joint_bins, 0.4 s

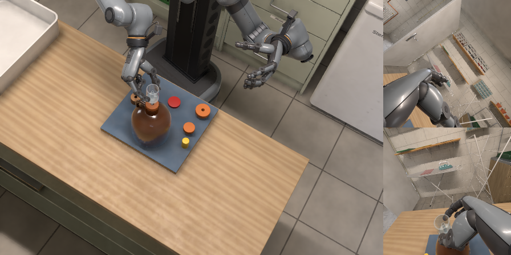R joints 107 11 -76 62 -103 48 -77, 523 351 264, -8 71 -70, 99 -1 -12, 19, tips 16 21 123, 25 69 125, 6 45 64, -14 43 56. L joints -20 25 78 121 -80 64 -125, 314 513 384, 82 -57 8, -57 -82 1, 96, tips 17 13 122, 29 -106 124, 6 -107 125, -18 -107 121. Torso joints 577. Camera 1087 875 1476, -41 -26 -88, -68 73 10

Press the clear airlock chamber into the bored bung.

128 127 128 128 127 128 129 10 128 128 128 128 128 128 128 128 128 128 128 128 128 128 128 128 128 128 128 255 128 128 128 128 128 128 128 128 128 128 128 128 128
